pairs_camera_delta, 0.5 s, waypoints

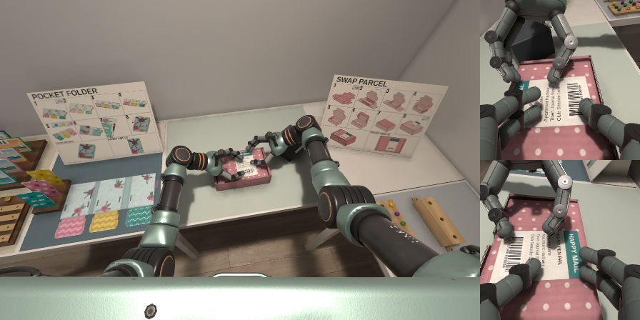R 49 -21 805, -79 37 48, -17 -90 41, 42, tips 0 -30 146, 12 29 146, -12 29 147. L -2 21 776, 82 10 57, 17 90 -39, 42, tips 0 30 145, 12 -29 146, -12 -29 146. Base. Head 0 56. Camera 1545, 0 -56 -83

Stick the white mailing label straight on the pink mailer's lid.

R: position x=+20 y=-11 z=-35 rotation rx=-0.8 ry=+0.0 rz=+0.2 grip=+26 thumb thumb_x=+0 thumb_y=-14 thumb_z=+0 index index_x=+0 index_y=+13 index_z=+0 middle middle_x=+0 middle_y=+13 middle_z=+0 | L: position x=-30 y=-8 z=-30 rotation rx=-0.1 ry=+0.0 rz=+0.0 grip=+26 thumb thumb_x=+0 thumb_y=+13 thumb_z=+0 index index_x=+0 index_y=-13 index_z=+0 middle middle_x=+0 middle_y=-15 middle_z=+0 | base forward=-1 left=+1 turn_left=+0.0
